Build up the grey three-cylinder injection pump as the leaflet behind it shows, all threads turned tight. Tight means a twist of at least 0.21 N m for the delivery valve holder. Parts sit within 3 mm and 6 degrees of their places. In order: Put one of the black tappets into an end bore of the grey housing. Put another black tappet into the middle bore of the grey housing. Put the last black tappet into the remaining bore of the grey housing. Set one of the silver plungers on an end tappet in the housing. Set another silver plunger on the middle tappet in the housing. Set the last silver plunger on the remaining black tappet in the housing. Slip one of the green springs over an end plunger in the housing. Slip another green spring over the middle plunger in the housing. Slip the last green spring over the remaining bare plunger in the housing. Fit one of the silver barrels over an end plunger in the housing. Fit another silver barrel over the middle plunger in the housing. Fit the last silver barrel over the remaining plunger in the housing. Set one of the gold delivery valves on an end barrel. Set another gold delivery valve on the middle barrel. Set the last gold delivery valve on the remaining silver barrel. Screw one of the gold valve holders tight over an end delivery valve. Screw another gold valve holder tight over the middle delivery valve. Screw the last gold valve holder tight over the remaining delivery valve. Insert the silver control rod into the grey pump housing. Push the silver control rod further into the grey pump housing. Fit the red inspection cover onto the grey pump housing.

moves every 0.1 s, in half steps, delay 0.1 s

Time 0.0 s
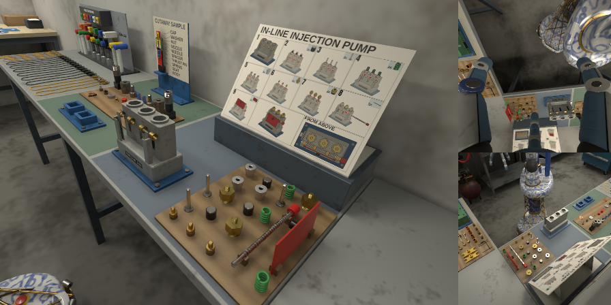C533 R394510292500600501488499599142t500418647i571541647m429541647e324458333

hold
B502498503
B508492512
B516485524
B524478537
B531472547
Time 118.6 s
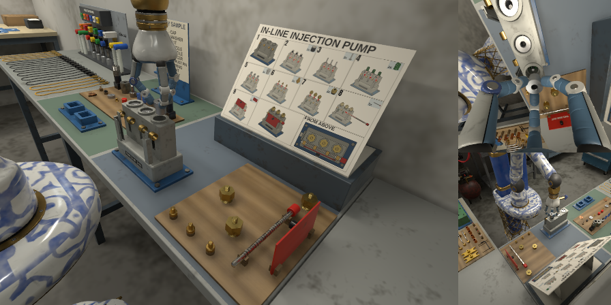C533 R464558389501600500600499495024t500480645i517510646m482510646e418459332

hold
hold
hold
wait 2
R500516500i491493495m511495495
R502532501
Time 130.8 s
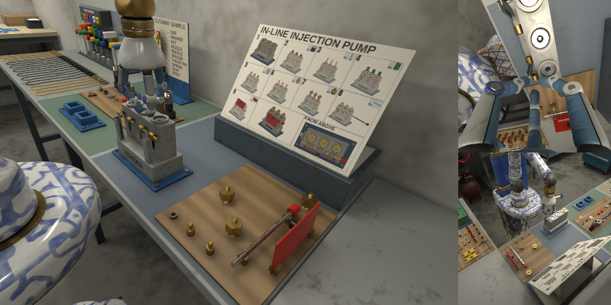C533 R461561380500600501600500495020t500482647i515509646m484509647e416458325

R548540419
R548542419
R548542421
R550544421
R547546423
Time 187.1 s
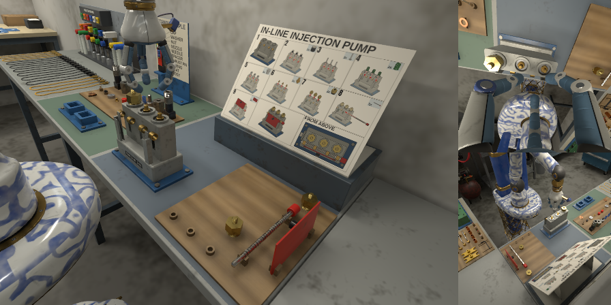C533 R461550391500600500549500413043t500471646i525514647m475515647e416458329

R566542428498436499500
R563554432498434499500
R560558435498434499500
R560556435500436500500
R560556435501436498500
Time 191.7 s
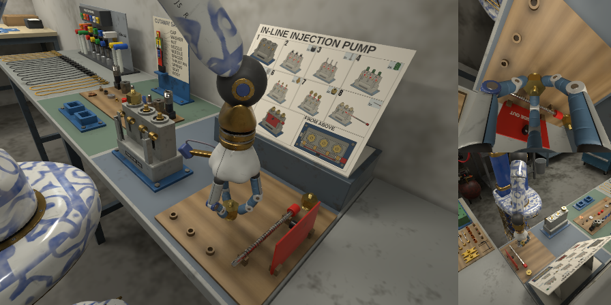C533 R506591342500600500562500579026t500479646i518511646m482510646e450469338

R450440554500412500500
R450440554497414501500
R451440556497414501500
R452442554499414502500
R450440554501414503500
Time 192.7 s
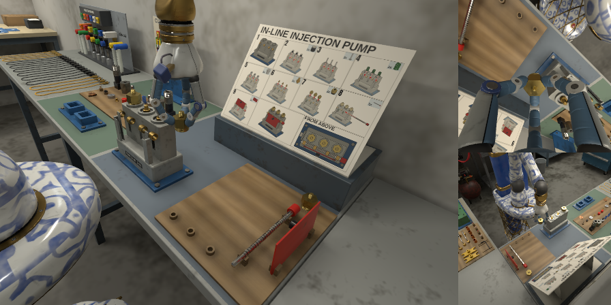C533 R478558372501600500416501554026t500479646i518511646m482510646e421458327

R445470562499414502500
R442482564500414500500
R440490565502414501500
R442502566501416503500
R445510562499418502500
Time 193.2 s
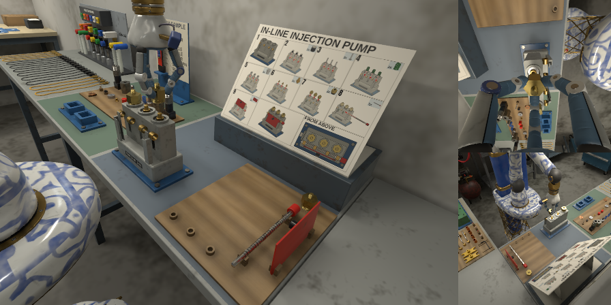C533 R462551390501600500404501474026t500479646i518511646m482510646e418458328

R462520543500438500500
R478524524502460501500
R491516510502480501500
R497506503500492500500
hold
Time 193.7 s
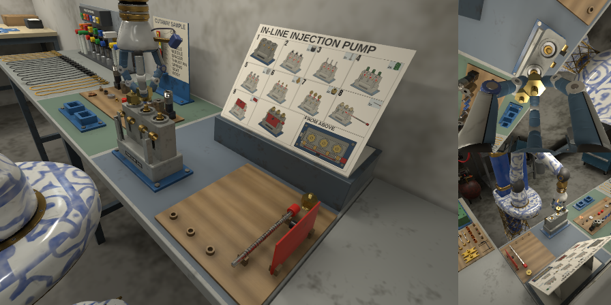C533 R453556400500600500429500430026t500479646i518511646m482510646e420459333

hold
hold
hold
hold
R500518500
R500534500
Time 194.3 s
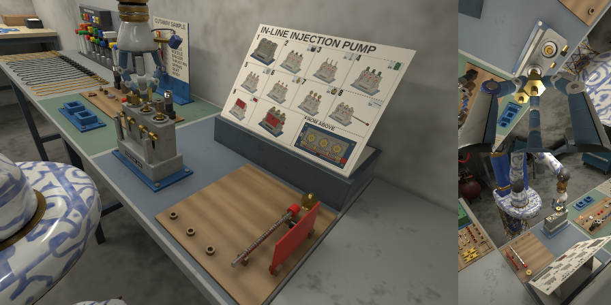C533 R453557400500600500430500429026t500479646i518511646m482510646e420459333

R502532501
R500522500502500501500
hold
R500502500
hold
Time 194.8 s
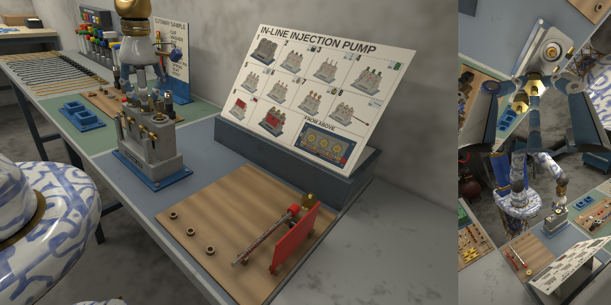C533 R453563400500600500430500429026t500479646i518510646m482510646e422460336

R500500500
R500500500500508500500t500517491i478487487m522487486
R500500500500546500500t500515493i481489490m519488489
R500500500500586500500t500513494i483490491m517489490
R500500500500602500500t500512494i484491491m516490491
R500500500500606500500t500512495i484492492m515490492
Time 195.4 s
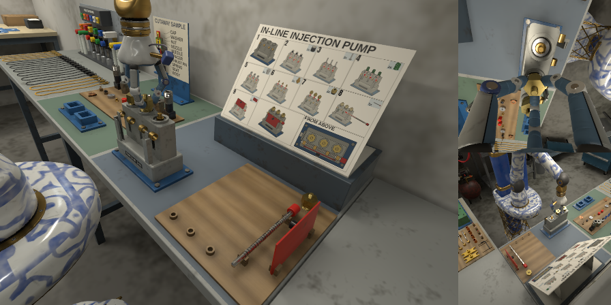C533 R453563400500600500406500466026t500478646i518510646m482510646e422460336

R500500500502608501500t500512495i485492493m514491492
R500500500502608501500
R500500500500606500500
R500502500500606500500
R500502500502608501500
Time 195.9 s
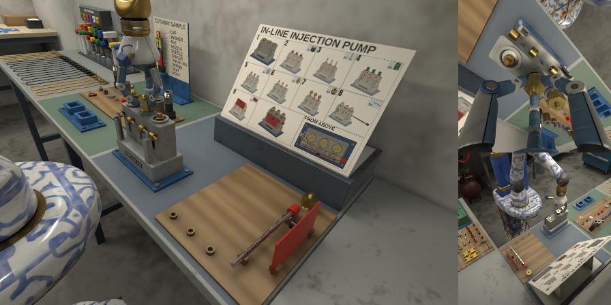C533 R453563400500600500422500562027t500478646i518510646m482510646e421460336

R501500498502608501500
R500500500502606501500
R500502500502608501500
R500500500502606501500
R500500500501606503500
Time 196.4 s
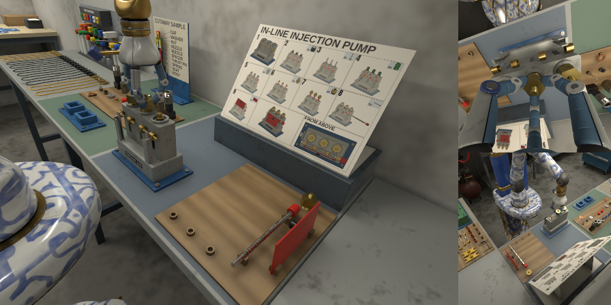C533 R453563400500600500513500599027t500478646i518510646m482510646e420460337

R498502499501606503500
R498502499500608500500
R498500499500608500500
R500500500500608500500
R500502500502608501500
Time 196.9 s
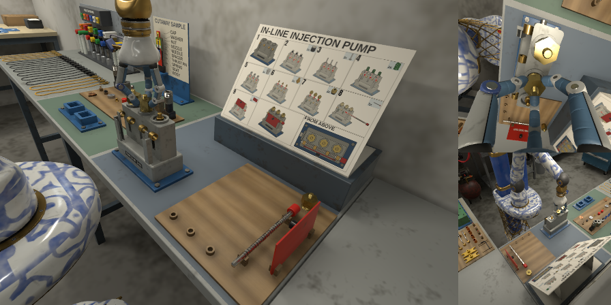C533 R453563400500600500591500541027t500479646i518511646m482511646e420460337

R500502500502606501500
R498500499500606500500
R498500499500606500500
R500502500500606500500
R500502500502608501500e490502505
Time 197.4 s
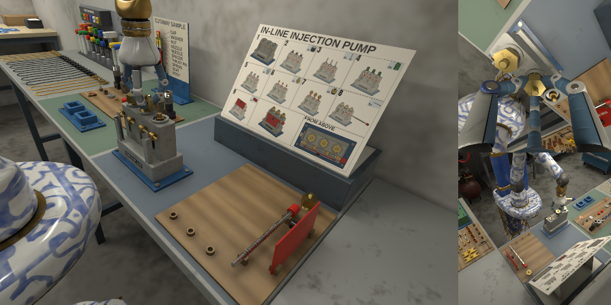C533 R453563400500600500583500444027t500479645i519511646m482511646e419460337

R499500502500608500500
R497500501500606500500
R500502500500608500500
R500502500500600500500t500508497i488494495m511492495
R500502500500562500500t500503499i496498499m504497499
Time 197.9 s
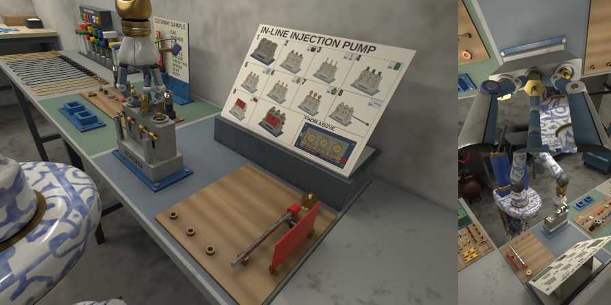C533 R453563400500600500495500400027t500479646i519511646m482511646e417460338

R500502500500522500500t500499500i500501500m500501500
Rt500499500i501501500m499501500
Rt500499500i501501500m498501500
Rt500498500i501501500m498501500
R500500500t500496500i503502500m497501500
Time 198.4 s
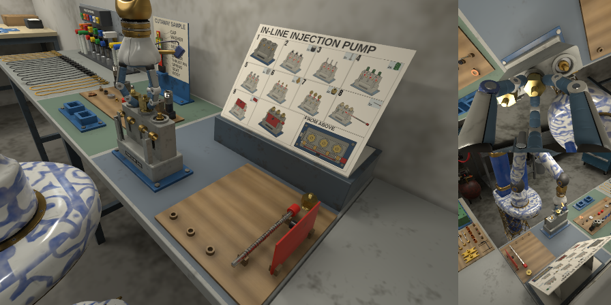C533 R453564400500600500477500403031t500476646i521512647m480512646e417460339

hold
Ri503502500m497501500
R500498500500480500500t500499500m497501500
R500498500500438500500t500499500
R500500500500406500500
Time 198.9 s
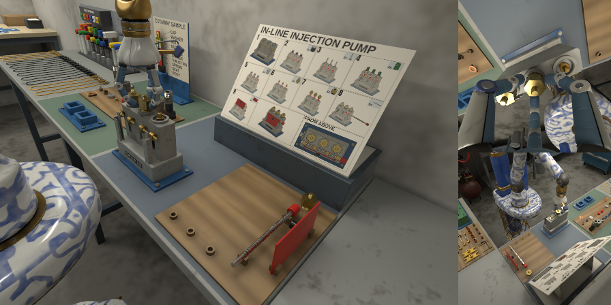C533 R453563400500600500490500401040t500472646i524514647m476514646e417460339

R500500500500394500500
R500498500500394500500t500499500
R500498500500394500500
R500500500500394500500
R500500500500394500500
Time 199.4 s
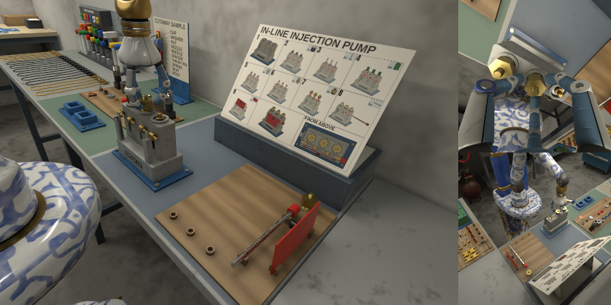C533 R453563400500600500578500437041t500471646i525514647m475514646e418460338

R500498500500394500500
R500498500500396500500
R501500498498394499500
R501500498498394499500
R500500500500394500500
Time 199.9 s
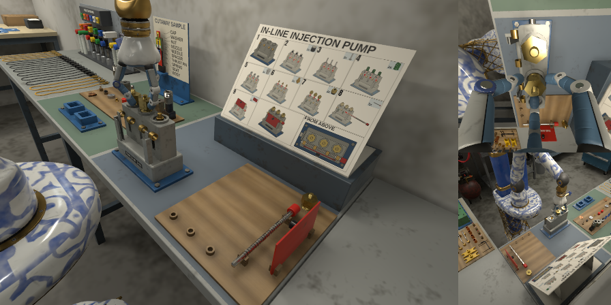C533 R453563400500600500594500533041t500471646i525514647m475514646e419460337

R502500501500394500500
R500500500500394500500
R500500500500394500500
R500498500498394499500
R500500500498394499500i502500500
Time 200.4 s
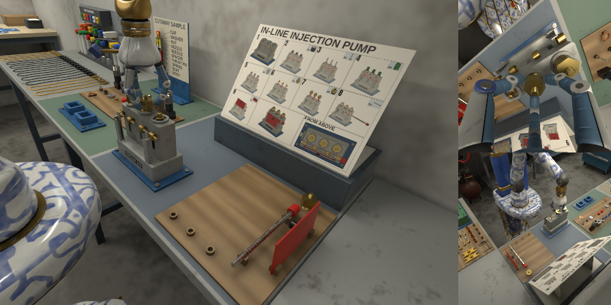C533 R453563400500600500522500598041t500471646i524515646m475514646e420460337

R499500502500394500500
R500500500500394500500
R500500500498394499500
R500500500498394499500
R501500498500394500500
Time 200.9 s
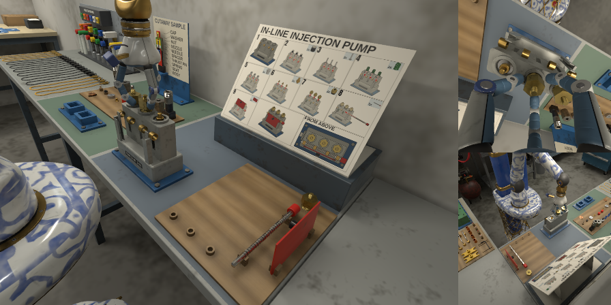C533 R453563400500600500429500570042t500471646i525515646m475514646e421460337

R501500498500394500500
R500498500501394498500t500504500i496498500m504498500
R499498502500394500500
R500500500498414499500i496498500
R500500500500456500500t500504500i496497500m504498500
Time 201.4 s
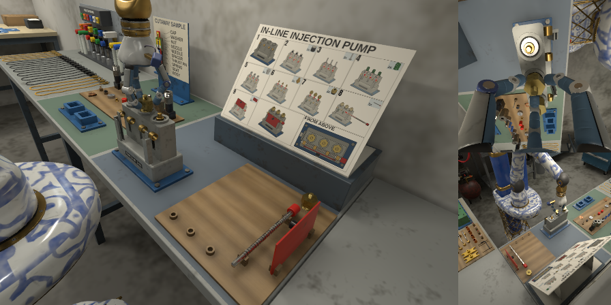C533 R453563400500600500402500479035t500475646i522513646m478513646e421460336

R500500500500488500500
Rt500504499i494496498m506497498
Rt500511495i485491492m515491492
R500500500500520500500t500517492i477487487m522487487
R500500500502562501500t500515493i480488488m520488489
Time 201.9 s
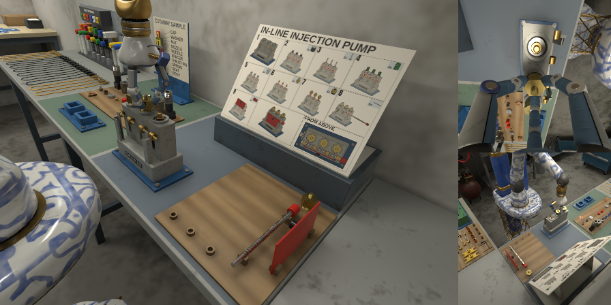C533 R453563400500600500405500469027t500478645i519511646m482511645e421460336

R500498500502596501500i480489489m518489490
R501498498500606500500
R501498498500606500500i481490490
R500498500500606500500t500514494
R500498500502606501500m517489490
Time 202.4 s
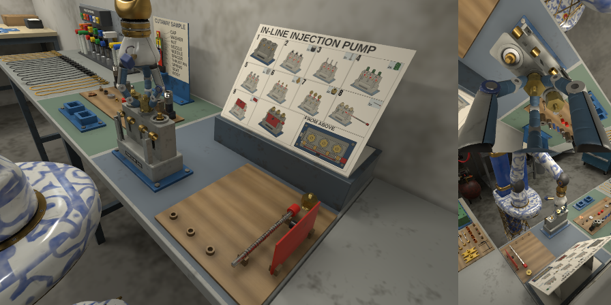C533 R453563400500600500417500556026t500478645i518510646m482510645e421460336

R501498498502606501500i482490490
R499498497500606500500
R498498499500606500500
R498498499502606501500
R498498499502606501500
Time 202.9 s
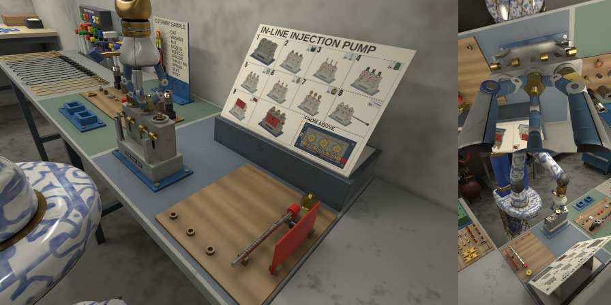C533 R453564400500600500503500600026t500478645i518511646m482510646e420460337

R498498499502606501500
R498498499502606501500
R498498499502604501500
R498498499500606500500
R498498499500606500500t500512495i483490491m517490491
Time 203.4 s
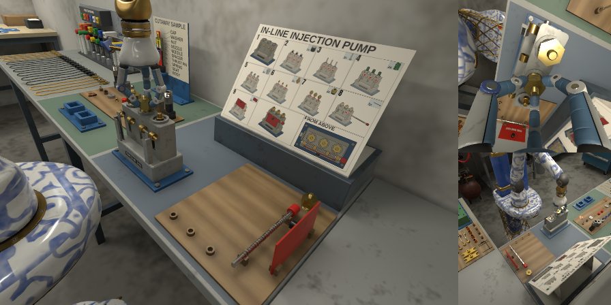C533 R453564400500600500586500551026t500479645i518511646m482511646e420460337

R499498502502608501500
R500498500502606501500
R497498501502606501500
R499498502500608500500i483491491m516490491
R500498500500606500500
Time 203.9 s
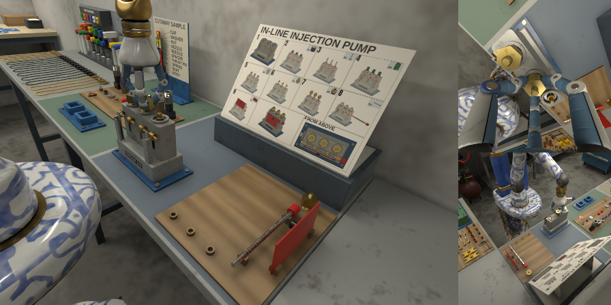C533 R453564400500600500588500453026t500479645i519511646m482511646e419460338

R500500500503604499500t500511495i484491491m515490491
R500500500503606499500
R499498502500608500500
R499498502499606502500
R500498500500584500500t500507498i490495496m509494496
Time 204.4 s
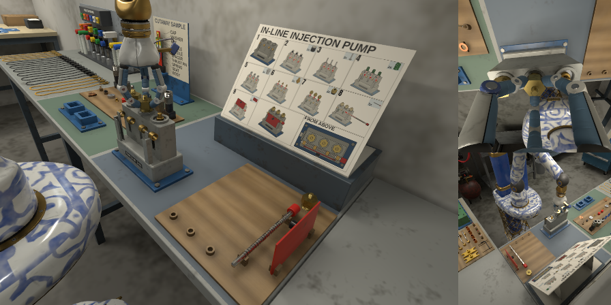C533 R453564400500600500507500400027t500479645i519511646m482511645e418460338

R500498500500544500500t500501500i499499500m501499500
Rt500499500i501500500m499500500
R500500500500502500500t500499500i501501500m499500500
Rt500498499i501501499m499500499
Rt500497499i502501499m498501499
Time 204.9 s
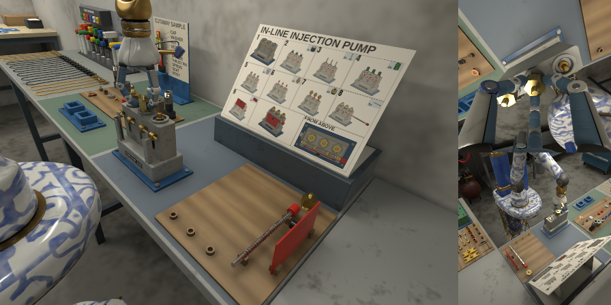C533 R453564400500600500477500403031t500477646i521512646m481512646e418460338

Rt500497500i502502500m497502500
R500500500500496500500i502502500
R500500500500466500500t500498501i502501501m497501501
R500500500500426500500m497501501
R500498500500404500500t500498501i502501501
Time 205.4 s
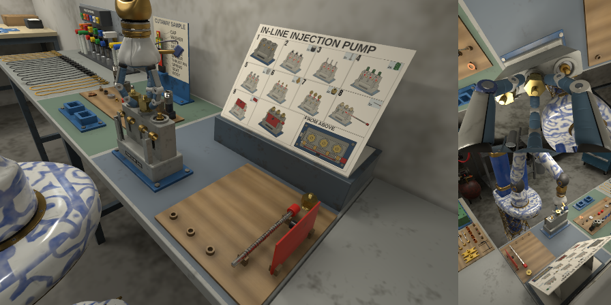C533 R453564400500600500496500400038t500473646i524514646m477514646e418460338

R500498500500400500500i501501500
R500500500500400500500
R500500500500400500500
R500500500498400499500
R501500498499400497500
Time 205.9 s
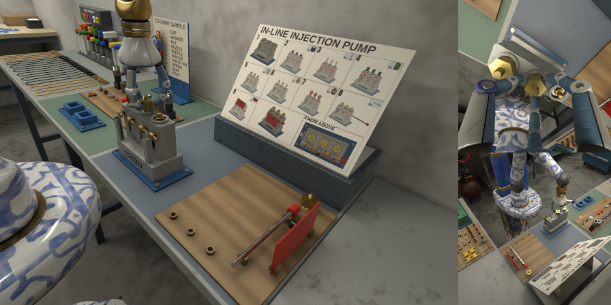C533 R453564400500600500579500439041t500472647i525515647m476514647e419460338

R500500500500400500500
R500498500500400500500
R500500500500400500500
R501500498500402500500
R500500500498400499500
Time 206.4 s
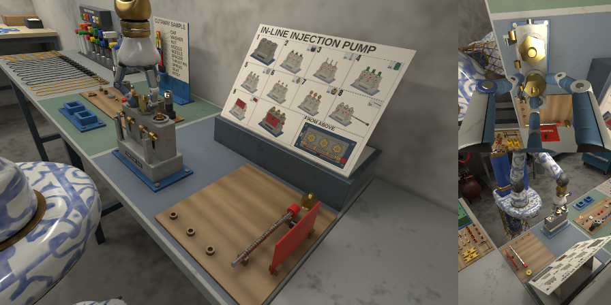C533 R453564400500600500596500529041t500471647i525515647m476514647e420460337

R502498501498402499500
R500500500500400500500
R500500500500400500500
R500498500498400499500
R500500500498400499500
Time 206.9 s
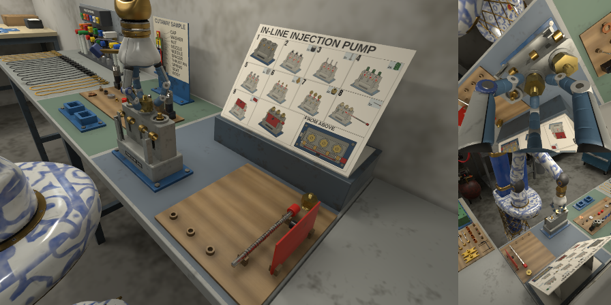C533 R453563400500600500531500595040t500471647i523516646m476514647e420460337

R498502499498400499500i503499501
R500500500498400499500t500502500i500499500m501499500
R500498500500400500500t500506500i496497500m504498500
R500500500500404500500
R500500500500434500500t500505500i496497500m504498500
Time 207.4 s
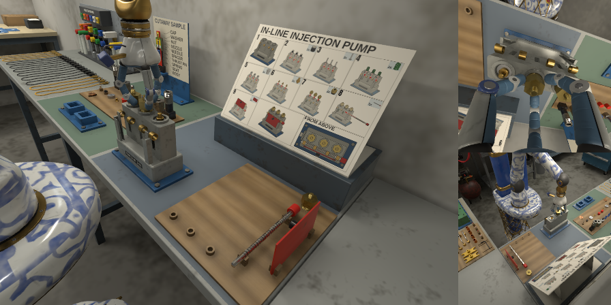C533 R453564400500600500441500581035t500475647i523513647m478513647e421460336

R500500500500476500500t500502499i498499499m502499499
Rt500507497i492496497m508495497
Rt500510495i489494494m511493494
R500498500500502500500t500512495i486492493m514492493
R500498500500534500500t500513494m515492492
R500498500500576500500t500510496i490494495m511493495
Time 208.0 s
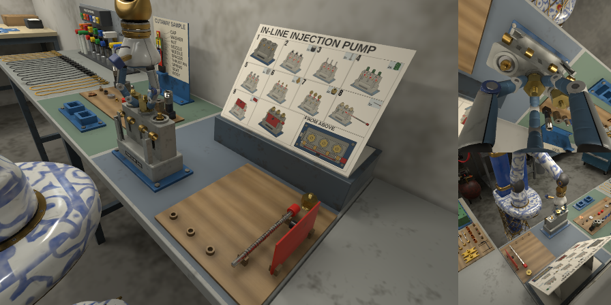C533 R453564400500600500426500567027t500478646i518511645m481511646e421460336

R500498500500596500500i489494495
R500498500500600500500t500511495i487493493m513491493
R500498500502600501500t500513494i485492492m514490492
R500498500502600501500t500514494i484492492m515490492
R500498500500600500500i484491492
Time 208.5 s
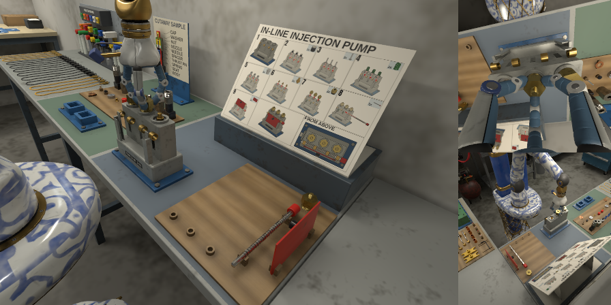C533 R453564400500600500502500600027t500479646i519510645m482511645e421460337

R500498500500600500500m516490491
R500498500502598501500
R500498500502600501500
R500498500502600501500e491498503
R500498500500600500500
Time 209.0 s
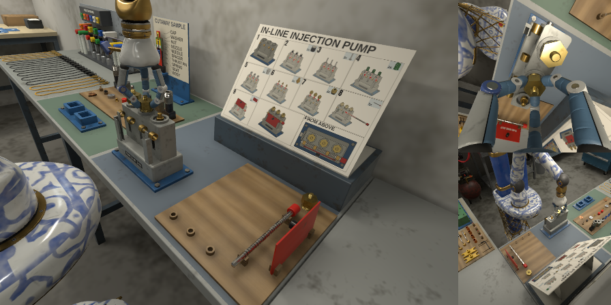C533 R453564400500600500582500557027t500479646i518510645m482511645e420460337

R498498499500600500500t500513494i485492492m514490492
R500498500502600501500
R500498500502600501500
R498498499500600500500
R498498499500600500500
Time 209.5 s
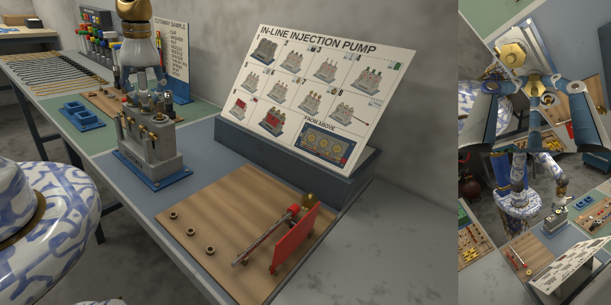C533 R453564400500600500594500466027t500479646i518510645m482511645e419460338

R500498500500600500500
R500498500500600500500
R498498499500600500500
R498498499500600500500
R498498499500598500500t500511495i487493493m512491493
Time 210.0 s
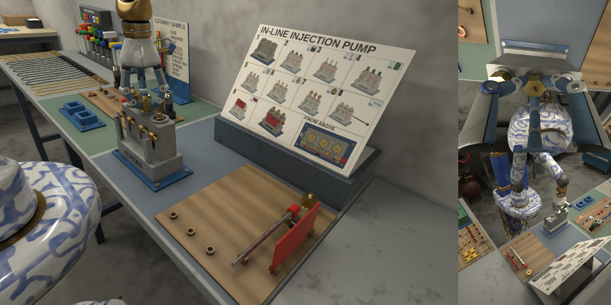C533 R453564400500600500526500403027t500479646i519510645m482511645e418460339

R500498500501566498500t500505499i494497498m505496498
R500498500501526498500t500499500i500501500m499500500
Ri501501500m499500500
Rt500499500i501501500m499501500
Rt500498500i501501500m498501500
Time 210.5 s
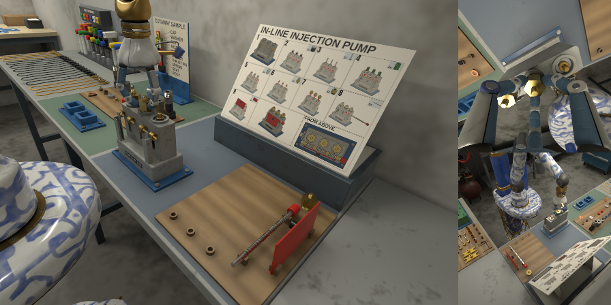C533 R453564400500600500477500403031t500477646i521512646m480512646e418460339

Rt500496500i502502500m497501500
hold
Ri502501500m498501500
R500500500500492500500t500498500i502501500m498501500
R500500500500458500500
R500500500500420500500i502501501m498501501
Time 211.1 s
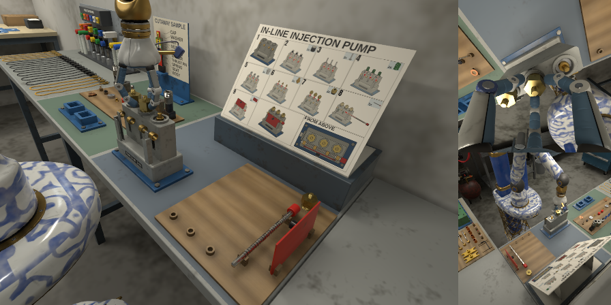C533 R453564400500600500480500402038t500473646i523513646m477514646e418460339

R500498500500402500500t500499500
R500498500500400500500
R500500500498398499500
R500500500498398499500
R500500500500398500500
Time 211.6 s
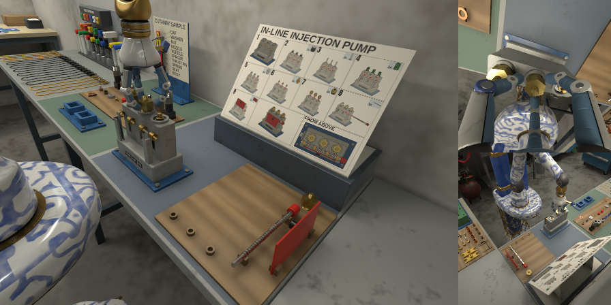C533 R453564400500600500562500421042t500471646i525514647m475515647e418460338

R501500498500398500500
R501500498498400499500
R500498500498398499500
R500498500500400500500
R500500500500398500500
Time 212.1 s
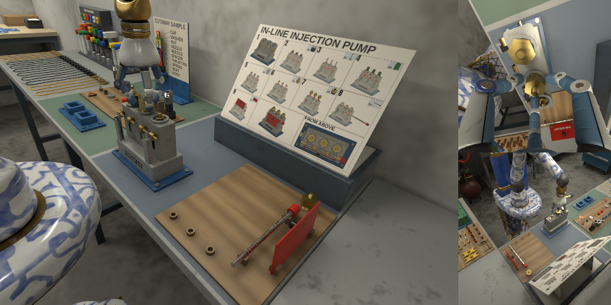C533 R453564400500600500600500506042t500471646i525514647m475515647e419460338

R500500500498400499500
R500500500498400499500
R500500500500400500500
R500500500500398500500
R500500500498400499500
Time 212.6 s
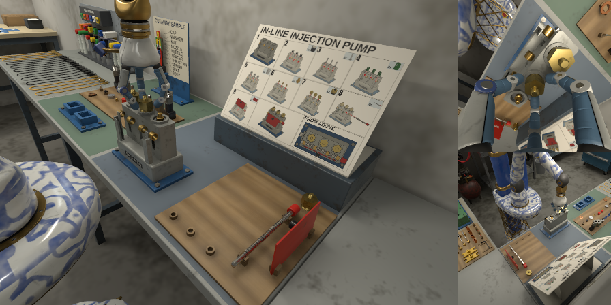C533 R453564400500600500551500586042t500471646i525514647m475515647e420460337

R498500499498398499500
R498500499498398499500i504498500
R500500500498400499500t500502500i498498500m502498500
R500500500498400499500t500505500i495498500m504497500
R500500500498406499500m504497500
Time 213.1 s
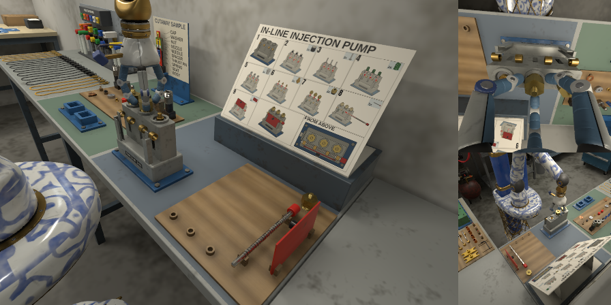C533 R453564400500600500459500591041t500471646i525514647m476514647e421460337

R500500500500440500500t500504500i496498500m505497500
Ri496498499m504498499
R500498500t500509496i488493494m512493494
Rt500513494i483490491m517491491
Rt500512495i485491492m515491492
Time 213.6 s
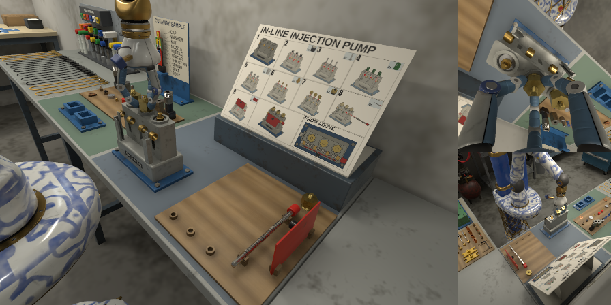C533 R453564400500600500423500564028t500478646i518511646m481511646e421460337

hold
R500496500t500509496i488493494m512493494
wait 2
R500496500500542500500
R500496500500586500500
R500496500502600501500t500510496i487493494m513492494
R500496500502600501500t500512495i484492492m515491492
